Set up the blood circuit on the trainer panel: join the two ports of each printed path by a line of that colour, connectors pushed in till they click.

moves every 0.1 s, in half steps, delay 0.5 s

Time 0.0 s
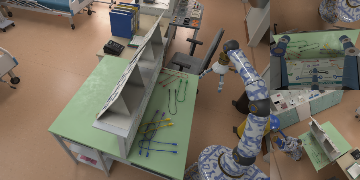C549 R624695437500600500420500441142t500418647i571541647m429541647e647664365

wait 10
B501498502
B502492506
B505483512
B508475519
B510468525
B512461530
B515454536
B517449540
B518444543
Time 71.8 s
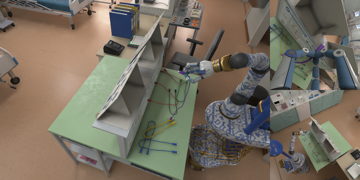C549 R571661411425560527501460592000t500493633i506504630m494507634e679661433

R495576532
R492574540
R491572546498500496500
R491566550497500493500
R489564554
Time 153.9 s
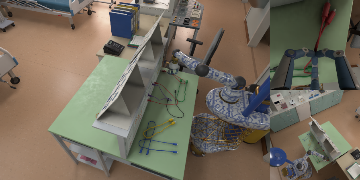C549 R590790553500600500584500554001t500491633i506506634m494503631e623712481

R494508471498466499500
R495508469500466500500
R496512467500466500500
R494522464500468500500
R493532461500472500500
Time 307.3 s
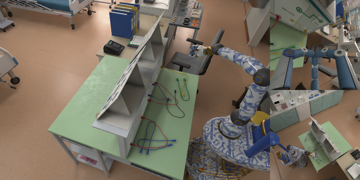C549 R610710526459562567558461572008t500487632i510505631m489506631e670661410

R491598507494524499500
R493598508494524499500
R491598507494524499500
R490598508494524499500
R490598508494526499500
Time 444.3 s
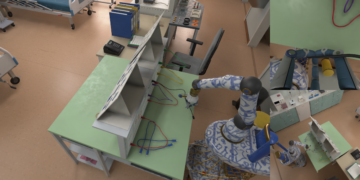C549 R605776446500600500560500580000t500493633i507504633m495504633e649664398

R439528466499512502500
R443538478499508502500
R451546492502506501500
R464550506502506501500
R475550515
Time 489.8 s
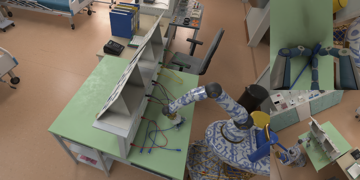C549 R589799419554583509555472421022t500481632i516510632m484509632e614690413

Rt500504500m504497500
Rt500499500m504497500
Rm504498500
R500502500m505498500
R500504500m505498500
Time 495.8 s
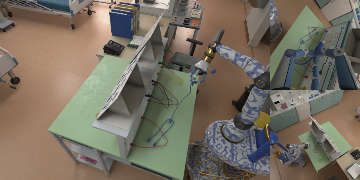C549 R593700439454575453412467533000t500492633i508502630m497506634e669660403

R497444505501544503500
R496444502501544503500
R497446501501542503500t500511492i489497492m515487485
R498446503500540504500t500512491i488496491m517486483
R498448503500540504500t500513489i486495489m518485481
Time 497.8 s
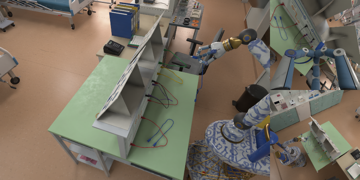C549 R591657444433571524496465593000t500492633i508501630m497506635e682660385

hold
hold
hold
hold
hold
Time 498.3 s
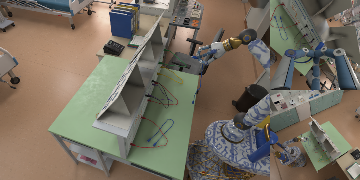C549 R591657444433571524496465593000t500492633i508501630m497506635e682660385

hold
hold
hold
hold
hold
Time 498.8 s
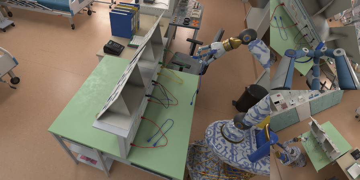C549 R591657444433571524496465593000t500492633i508501630m497506635e682660385

hold
hold
hold
hold
hold
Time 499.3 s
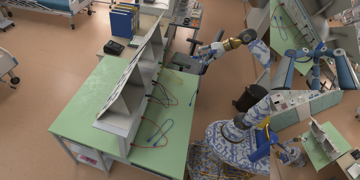C549 R591657444433571524496465593000t500492633i508501630m497506635e682660385

hold
hold
hold
hold
hold
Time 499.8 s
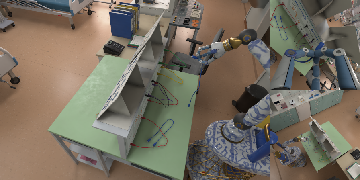C549 R591657444433571524496465593000t500492633i508501630m497506635e682660385

hold
hold
hold
hold
hold
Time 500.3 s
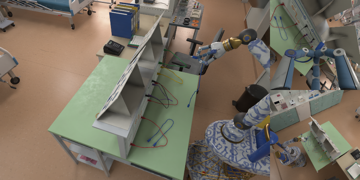C549 R591657444433571524496465593000t500492633i508501630m497506635e682660385

hold
hold
hold
hold
hold
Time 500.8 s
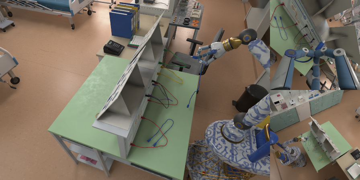C549 R591657444433571524496465593000t500492633i508501630m497506635e682660385

hold
hold
B500497500
B502488500
B503476500
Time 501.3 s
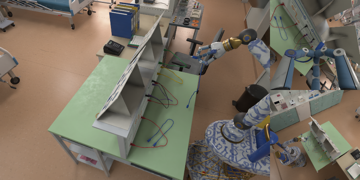C549 R591657444433571524496465593000t500492633i508501630m497506635e682660385

B505464500
B506455500
B506451500
B506451500
B506455499
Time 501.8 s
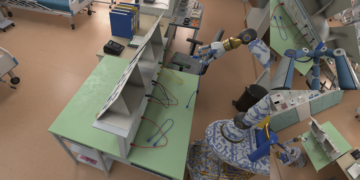C549 R591657445433570524496464593000t500492633i508501630m497506635e683660387

B505463499
B503475500
B501488501
hold
hold
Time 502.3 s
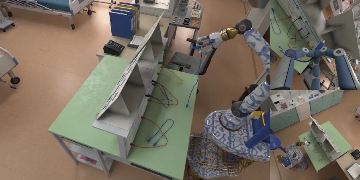C549 R596657470433571524496465593000t500492633i508501630m497506635e687660410

hold
hold
hold
R500500500
hold
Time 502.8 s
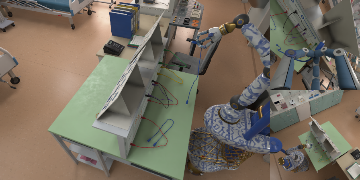C549 R598657482433571524496465593000t500492633i508501630m497506635e690660422

hold
hold
hold
hold
hold
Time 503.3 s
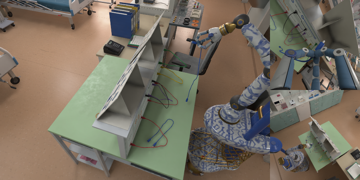C549 R598657481433571524496465593000t500492633i508501630m497506635e690660422

hold
R494500483
R490500462
R486498442
R481498430
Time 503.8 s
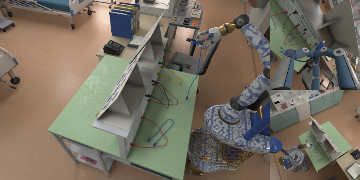C549 R598657481433571524496465593000t500492633i508501630m497506635e690660422

R480500425
R479500422
R479498422
R479498422497500501500
R480500425
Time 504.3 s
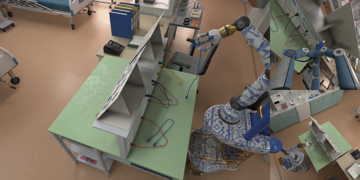C549 R596657474433570524496464593000t500492633i508501630m497506635e691660419

R480502428
R481508430
R483520439
R489538463
R495552490t500511492i489497493m515487485
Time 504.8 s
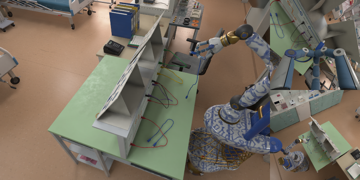C549 R591657452433570524496465593000t500492633i508501630m497506635e694662414

R493554512t500512491i487496491m516486483
R488546528t500514490i486495490m518485481
R483540541t500513490i487496490m517485482
R478536548499500502500t500512491i488497492m515486484
R478538552t500511492i489497493m514487486
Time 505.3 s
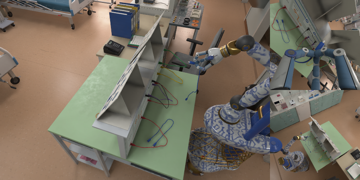C549 R586664435433570524496465594000t500492633i508501630m497506635e697663409

R476540556497500501500
R477542558495500501500
R478546559492500505500
R484548562486502508500
R485550563480502509500t500512491i488496491m516486483
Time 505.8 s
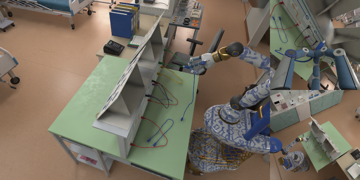C549 R582675443433570523496466594000t500492633i508501630m498506635e697663410

R488552563473502510500t500511492i489497493m514487486
R495550560468502511500
R497548556466502510500
R496548554467500508500
R494548552466500506500
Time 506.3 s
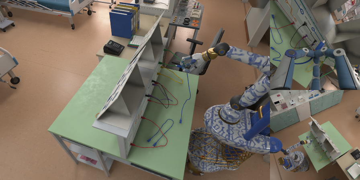C549 R576688459431570518498473596000t500492633i508501630m498506635e693661417

R495546555465500504500
R496544554464500502500
R494546552463500499500
R494546552465500496500
R495546551466498494500
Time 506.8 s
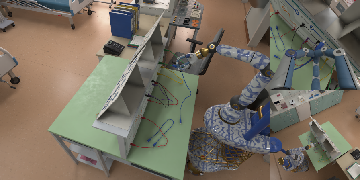C549 R573703476424565496500505600000t500492633i508501630m498506635e684659430

R492546551465498493500
R488548556466498491500
R480548560468498490500
R473548561473498491500
R464542553483500494500i488497492m515486484
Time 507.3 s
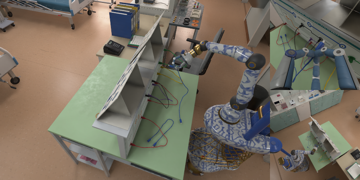C549 R572714489425562476500536593000t500492633i508501630m498506635e672661444

R461532546490500497500i489497493m515487486
R463524538t500512491i487496491m516486483
R468520530498502499500t500513489i486495489m518485481
R482512515t500513490i487496490m517485482
Rt500511491i489497492m515486484
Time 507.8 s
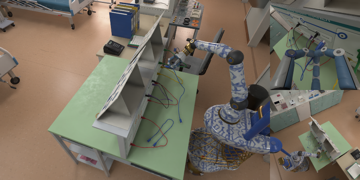C549 R567727504431558456503563578000t500492633i508501630m498506635e656672466

R500498500t500511492i489497493m514487486
Rm514487485
hold
hold
hold
